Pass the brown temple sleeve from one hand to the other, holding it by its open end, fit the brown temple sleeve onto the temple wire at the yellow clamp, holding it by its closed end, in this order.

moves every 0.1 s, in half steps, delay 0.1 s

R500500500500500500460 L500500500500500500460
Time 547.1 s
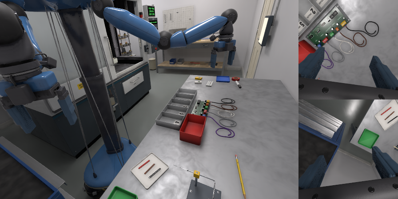C528 R430547321500600500598500518094e384512381 L595557441500600500598500518094e518516453

R503502503501504498460 L491502492500502500460
R510504504504512495460 L477506480500506500460
R513506506510520495500 L463512463498510499500
R516510509514526493460 L451518447500514497466
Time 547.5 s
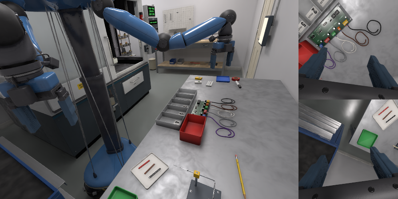C528 R432548321502600502599498512080e384512381 L592559439500600500599500515077e516519452

R519512511515530492464 L449522437500516494500
R522512511516532490500 L449522434498516493500
R522510511516532490500 L450522435498516493500
R522512511514532491500 L450522438498516496500
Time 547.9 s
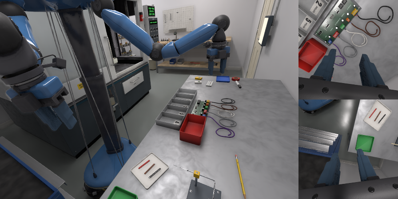C528 R436550324509599513599492488037e384509379 L581563425505600499600495503050e506530446

R522512511514532491500 L449522440498516499500
R524512513515532492500 L446522440498516499500
R523510510515532492500 L443522440498514499500
R523510510515530489500 L442520442498514499500
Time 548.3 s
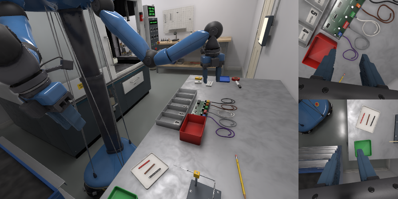C528 R441553326520596520592489463037e383508378 L569568411507600497599493491050e497537442

R522510508515530489500 L441520443500514500500
R522512508515532492500 L439522445500514500500
R523512510515532492500 L438522446500516503500
R525510511515532492500 L440522448500516503500
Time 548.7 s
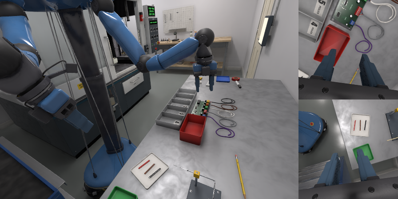C528 R446556328531592525580489441037e382510378 L556573399507600497598492480050e488542438

R523508510514532491500 L438524449500514503500
R523510510514530491500 L435524449502514504500
R523512507516530490500 L433524452503514505500
R523510507516532490500 L434522454503514505500
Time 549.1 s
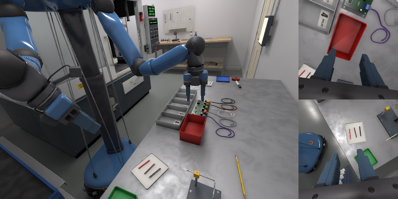C528 R452558330543586526563491423037e381514380 L542578387504600497595495469050e480545435

R523510507514532491500 L434524454503516505500
R523510507514532491500 L432524454503516505500
R523510507515532492500 L436524452502514504500
R523510507515532492500 L440526448502514501500
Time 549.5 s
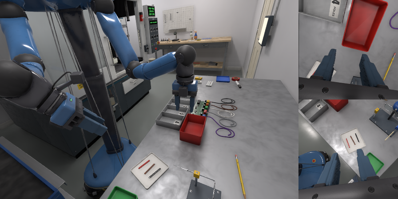C528 R457561331555580523542498409037e379519383 L527584377500600500591500458050e474547432

R525510508514530491500 L441526446500516500500
R523512507514530491500 L441528446499516502500
R522510506516532490500 L444528446499516502500
R522510506516532490500 L444528446500516500500
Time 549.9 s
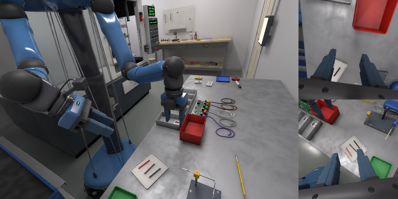C528 R462563333565574518519506402037e377524386 L514590365500600500585500448050e469547428

R522510506514532491500 L444530446500514500500
R522510506514532491500 L442532447498514499500
R522512506515530492500 L444532449497516500500
R522510506515530492500 L447536448499516502500
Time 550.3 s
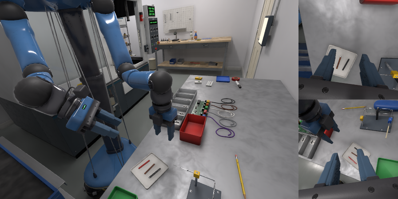C528 R467565334573568509496518402037e376530391 L502597353500600500579500438050e464546423

R520508504512530492500 L451538452500514500500
R517510504512526492500 L459540462500512500500
R514506502511520494500 L471534472499510502500
R509506502507516495500 L482530484499508502500
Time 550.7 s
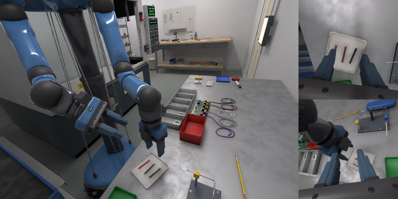C528 R472568335578562499476529408037e375535397 L491607343500600501571501430050e461543416

R506502502503510497500 L492518493
hold
R500498500 L500500500498500499500
hold
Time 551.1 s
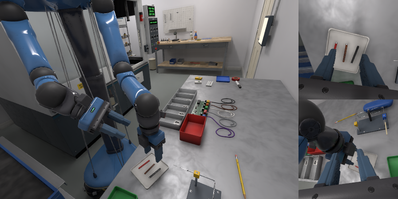C528 R473568335579561496472531409037e375536398 L491609342500600500570500429050e461543416

L499500502500500500466
L497510503
L498526506
L498544506
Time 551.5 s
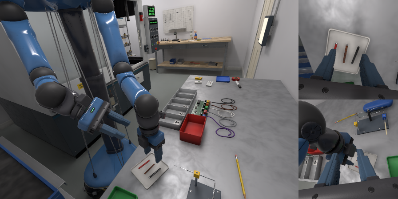C528 R472568335579561497472531409037e375536398 L490611342500600500570500429050e461543416

L499560504
L497556503
L499538502
L500522500
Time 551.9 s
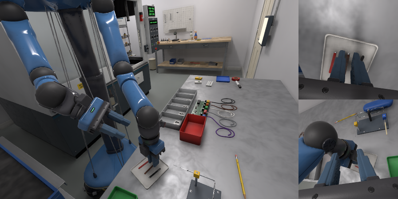C528 R472568335579562496472531409037e375536398 L490623343500600500570500429016e461542415

L500510500
L500504500
hold
hold
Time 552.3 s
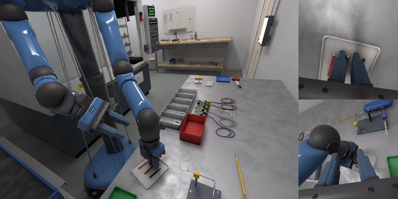C528 R472568335579561497472531409037e375536398 L490625343500600500570500429016e462541414

hold
hold
L500498500
L500498500500500500484
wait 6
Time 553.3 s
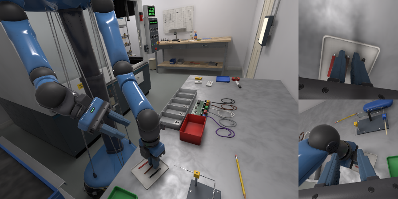C528 R472568335579561497472531409037e375536398 L490625343500600500570500429016e462542414

hold
L500494500
L500466500496502499500
L498440499490506499500
